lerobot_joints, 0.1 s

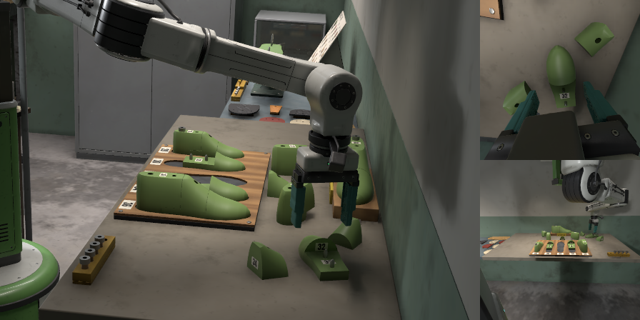R joints 9 85 -104 76 89 -75 -86, 913 236 80, -1 0 -100, 44 90 0, 80. Torso joints 473. Base. Camera 1746 -655 566, -73 61 -31, 63 78 5
{"j1.pos": 8.8, "j2.pos": 84.6, "j3.pos": -103.7, "j4.pos": 75.6, "j5.pos": 88.7, "j6.pos": -75.5, "j7.pos": -86.5, "grip.pos": 85, "t1.pos": 472.8, "forward.pos": 0.0, "left.pos": 0.0, "turn_left.pos": 0.0}

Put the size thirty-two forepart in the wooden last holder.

{"j1.pos": 7.6, "j2.pos": 83.3, "j3.pos": -103.9, "j4.pos": 71.6, "j5.pos": 87.9, "j6.pos": -74.5, "j7.pos": -86.9, "grip.pos": 85, "t1.pos": 473.5, "forward.pos": 0.0, "left.pos": 0.1, "turn_left.pos": 0.0}
